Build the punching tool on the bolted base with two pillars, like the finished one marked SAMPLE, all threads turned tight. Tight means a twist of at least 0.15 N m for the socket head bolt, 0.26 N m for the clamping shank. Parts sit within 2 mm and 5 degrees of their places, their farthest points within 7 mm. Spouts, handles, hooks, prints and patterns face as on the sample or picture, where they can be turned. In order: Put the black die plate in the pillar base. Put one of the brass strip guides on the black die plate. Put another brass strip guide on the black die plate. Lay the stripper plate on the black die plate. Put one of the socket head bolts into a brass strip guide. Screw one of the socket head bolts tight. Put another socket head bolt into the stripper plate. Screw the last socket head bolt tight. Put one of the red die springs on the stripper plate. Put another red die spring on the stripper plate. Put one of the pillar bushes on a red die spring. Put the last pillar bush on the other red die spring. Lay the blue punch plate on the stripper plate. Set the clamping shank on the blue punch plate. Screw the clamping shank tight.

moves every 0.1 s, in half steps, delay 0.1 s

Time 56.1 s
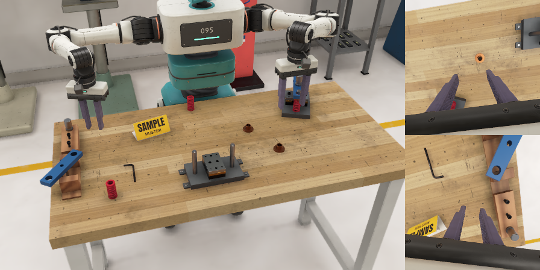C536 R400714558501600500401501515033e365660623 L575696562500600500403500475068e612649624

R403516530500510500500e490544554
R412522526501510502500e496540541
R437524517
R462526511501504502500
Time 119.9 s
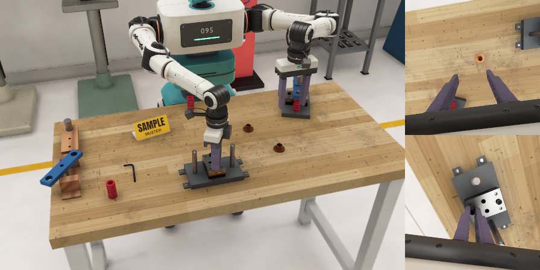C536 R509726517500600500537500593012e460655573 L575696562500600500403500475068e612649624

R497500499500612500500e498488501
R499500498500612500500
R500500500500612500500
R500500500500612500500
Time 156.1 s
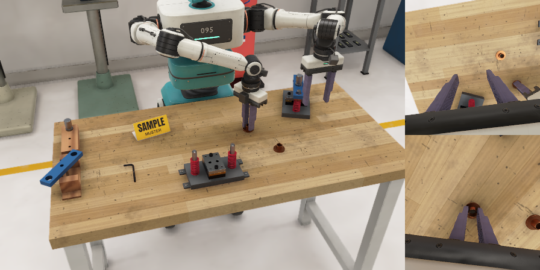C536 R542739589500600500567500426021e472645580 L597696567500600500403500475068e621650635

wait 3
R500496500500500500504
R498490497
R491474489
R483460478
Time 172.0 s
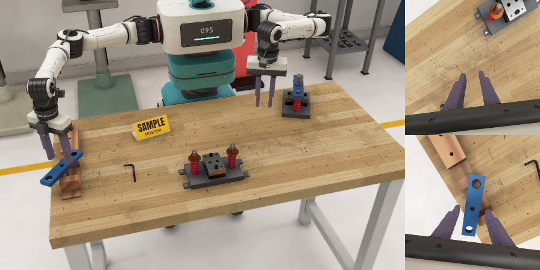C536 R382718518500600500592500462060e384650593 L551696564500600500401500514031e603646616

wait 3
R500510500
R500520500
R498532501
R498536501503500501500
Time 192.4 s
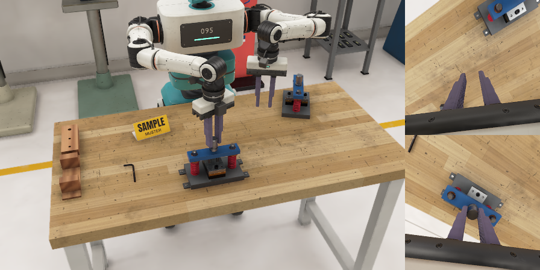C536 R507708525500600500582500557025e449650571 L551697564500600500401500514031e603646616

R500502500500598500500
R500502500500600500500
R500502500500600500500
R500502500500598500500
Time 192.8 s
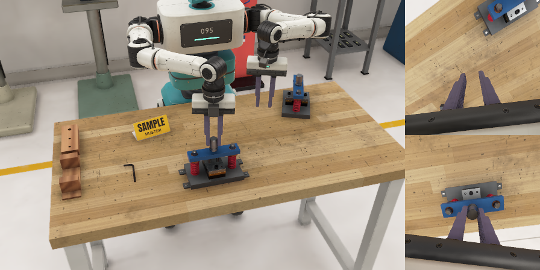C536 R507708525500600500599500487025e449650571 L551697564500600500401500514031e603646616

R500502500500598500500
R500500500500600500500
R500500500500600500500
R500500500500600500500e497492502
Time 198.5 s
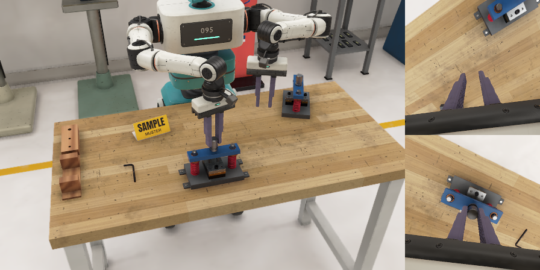C536 R507708525500600500408500460025e448651571 L551697564500600500401500514031e603646616

R500500500500612500500
R500500500500612500500
R500500500502612499500
R498500501502612499500
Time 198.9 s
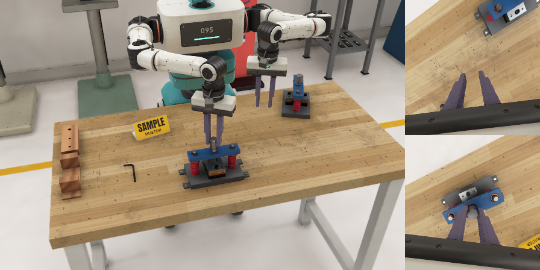C536 R507708525500600500409500541025e449651571 L551697564500600500401500514031e603646616

R498500501500612500500
R498500501500612500500
R500500500499612498500
R498500501500612500500
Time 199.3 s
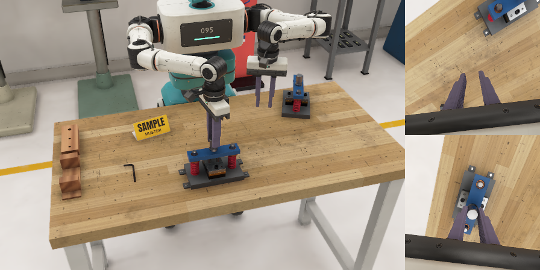C536 R507708525500600500469500595025e449651571 L551697564500600500401500514031e603646616

R498500501502612499500
R498500501502612499500
R498500501500612500500
R498500501500612500500
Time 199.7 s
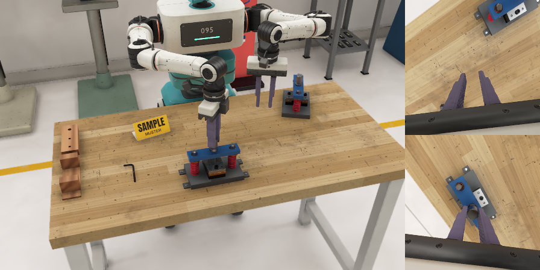C536 R507708525500600500550500586025e449651571 L551697564500600500401500514031e603646616

R498500501500612500500
R498500501500612500500e498490501
R498500501500610500500
R498500501500610500500
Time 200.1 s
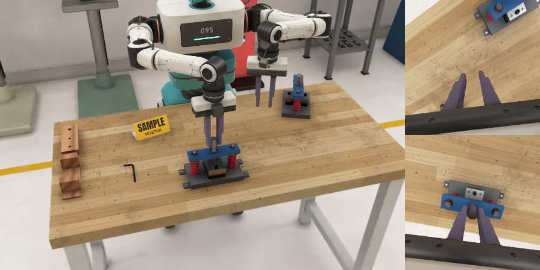C536 R507708525500600500598500520025e449650571 L551697564500600500401500514031e603646616

R498500501500612500500
R500500500500612500500
R500500500500612500500
R501500502500612500500
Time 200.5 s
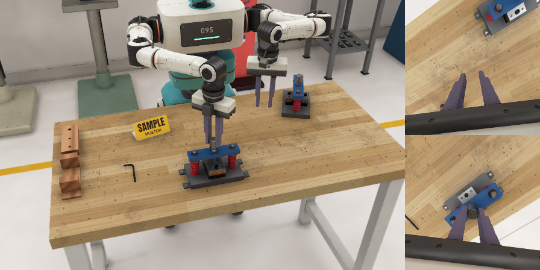C536 R507708525500600500581500441025e448649572 L551697564500600500401500514031e603646616

R501500502500612500500
R500500500500612500500
R500500500500612500500
R500500500500604500510
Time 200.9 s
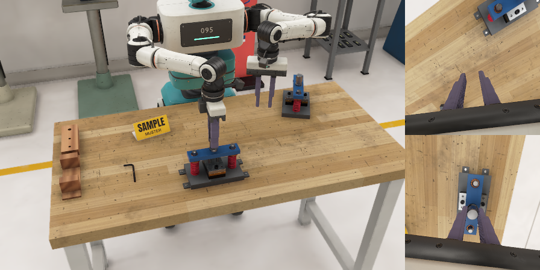C536 R507708525500600500510500401025e448649572 L551697564500600500401500514031e603646616

R500500500500564500508
R500500500500524500500
hold
hold
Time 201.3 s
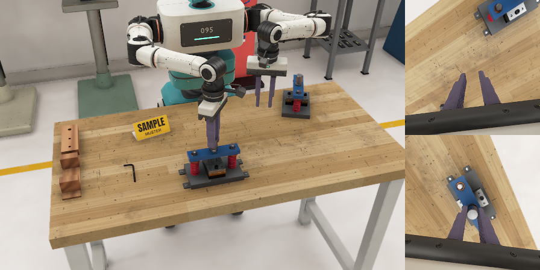C536 R507708525500600500461500408025e448648572 L551697564500600500401500514031e603646616

hold
hold
hold
R500500500500452500500
R500500500500406500500
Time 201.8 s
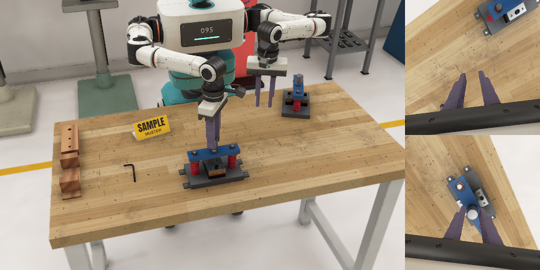C536 R507708525500600500465500406033e448648572 L551697564500600500401500514031e603646616

R500500500500390500500
R500500500500390500500
R500500500500388500500
R500500500498388501500
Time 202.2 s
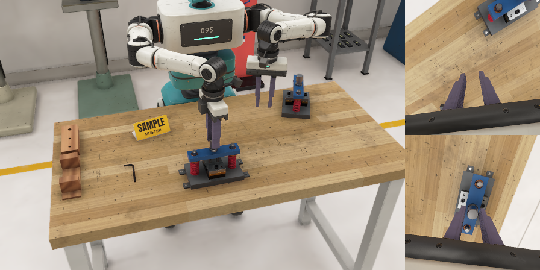C536 R507708525500600500544500410033e448649572 L551697564500600500401500514031e603646616

R500500500498388501500
R500500500500388500500
R500500500500388500500
R500500500500388500500
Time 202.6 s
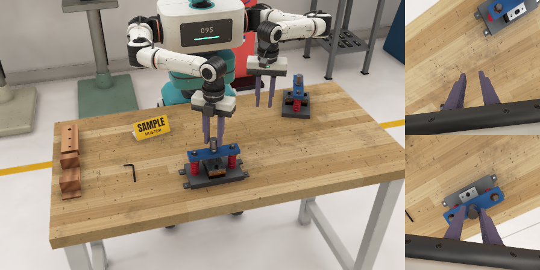C536 R507708525500600500596500473033e449649571 L551697564500600500401500514031e603646616

R500500500500390500500
R500500500500390500500
R500500500500388500500
R500500500500388500500
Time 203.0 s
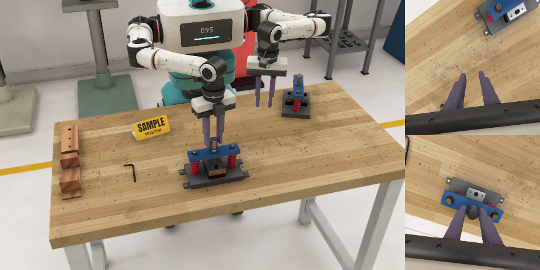C536 R507708525500600500585500553033e448650571 L551697564500600500401500514031e603646616

R500500500500388500500
R500500500500388500500
R499500498500388500500
R499500498500390500500
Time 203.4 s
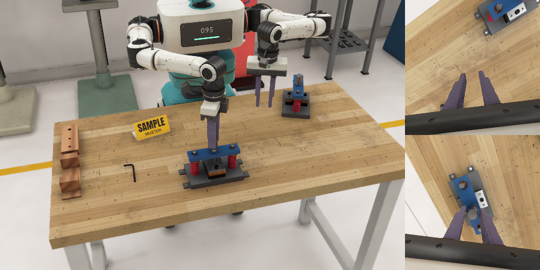C536 R507708525500600500516500599033e448651571 L551697564500600500401500514031e603646616

R502500499500390500500
R503500501500388500500
R501500502500388500500
R500500500500388500500
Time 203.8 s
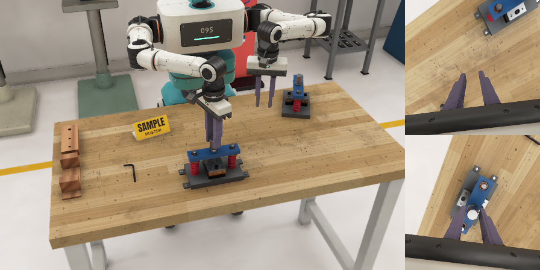C536 R507708525500600500447500585033e449651571 L551697564500600500401500514031e603646616

R500500500500388500500
R500500500500388500500
R500500500500388500500
R500500500500390500500
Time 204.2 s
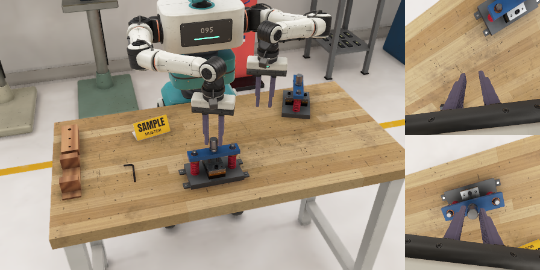C536 R507708525500600500400500506033e448651571 L551697564500600500401500514031e603646616

R500500500500390500500
R500500500500396500500
R500500500498434501500
R500500500498476501500
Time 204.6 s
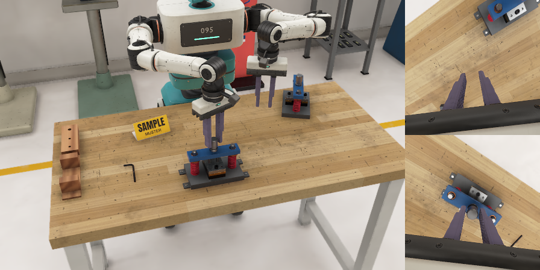C536 R507708525500600501424501435033e449652571 L551697564500600500401500514031e603646616

hold
R500500500500500500467
hold
hold
hold
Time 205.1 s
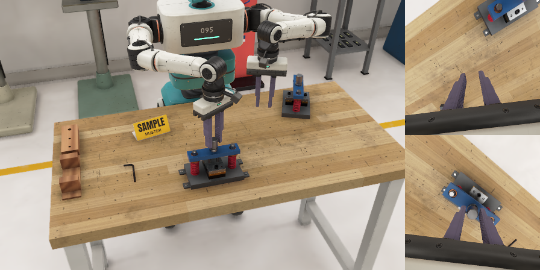C536 R507708525500600500427500432031e449652571 L551697564500600500401500514031e603646616

hold
hold
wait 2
R500500500500548500500
R500500500500594500500
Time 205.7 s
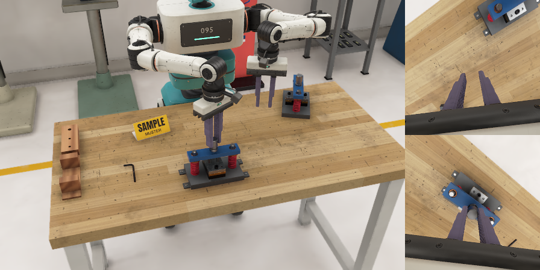C536 R507708525500600500424500435025e449652571 L551697564500600500401500514031e603646616

R500500500500610500500
R500500500500610500500
R500500500500612500500
R500500500500612500500
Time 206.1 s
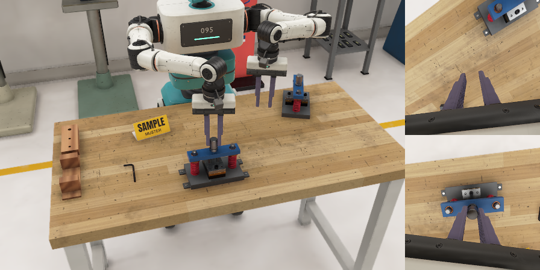C536 R507708525500600500401500511025e449651571 L551697564500600500401500514031e603646616

R500500500500612500500
R500500500500612500500
R500500500500612500500
R500500500500612500500
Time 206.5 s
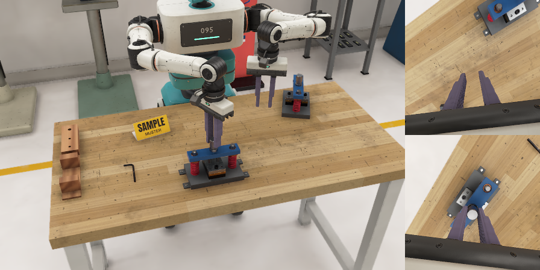C536 R507708525500600500442500581025e449651571 L551697564500600500401500514031e603646616

R500500500500612500500
R500500500500612500500
R500500500500610500500
R500500500500610500500
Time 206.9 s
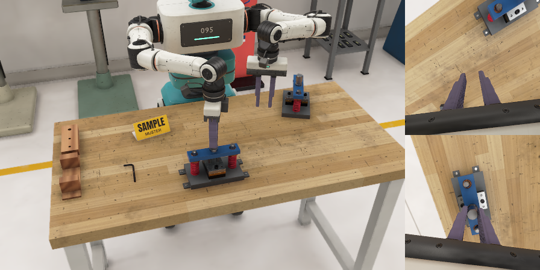C536 R507708525500600500521500598025e449651571 L551697564500600500401500514031e603646616

R500500500500612500500
R500500500500612500500
R500500500500612500500
R500500500500612500500
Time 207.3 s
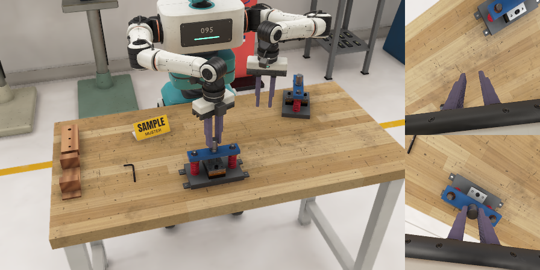C536 R507708525500600500587500550025e449651571 L551697564500600500401500514031e603646616

R500500500500612500500e501490502
R500500500500612500500
R500500500500612500500
R500500500500612500500
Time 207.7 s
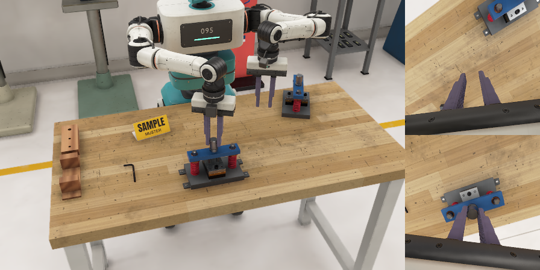C536 R507708525500600500595500469025e449649572 L551697564500600500401500514031e603646616

R500500500500612500500
R500500500500612500500
R500500500500612500500
R500500500500612500500
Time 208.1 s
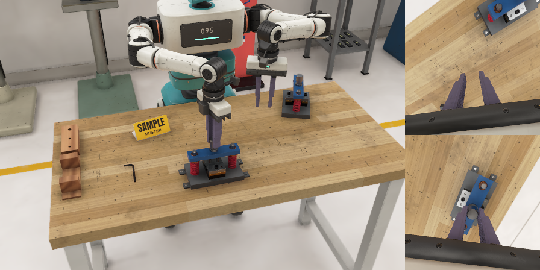C536 R507708525500600500540500408025e449649572 L551697564500600500401500514031e603646616

R500500500500610500500
R500500500500604500510
R500500500500566500508
hold
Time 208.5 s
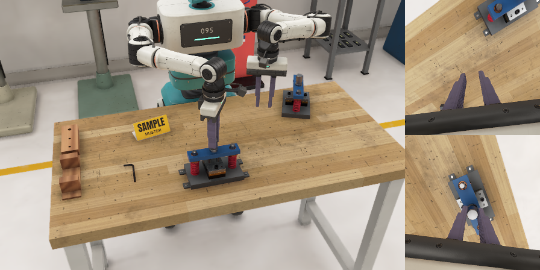C536 R507708525500600500465500406025e449648572 L551697564500600500401500514031e603646616

hold
R500500500500500500500
hold
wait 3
R498500501500454500500
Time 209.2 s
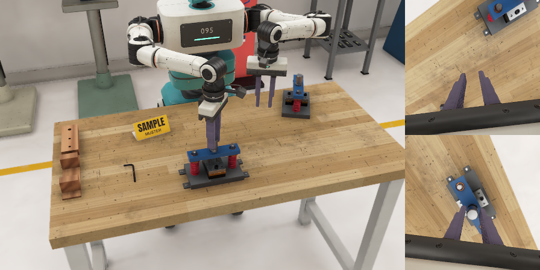C536 R507708525500600500461500408033e449648572 L551697564500600500401500514031e603646616

R498500501500406500500
R500500500500390500500
R502500499500390500500
R500500500500388500500
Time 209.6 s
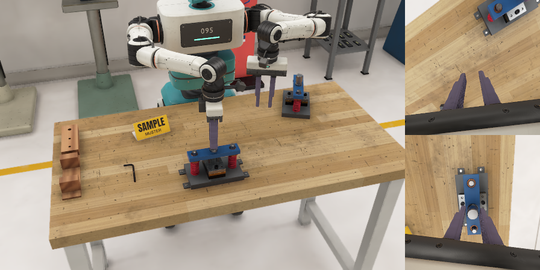C536 R507708525500600500515500401033e449649572 L551697564500600500401500514031e603646616

R500500500500388500500
R500500500500388500500
R500500500500388500500
R500500500500388500500
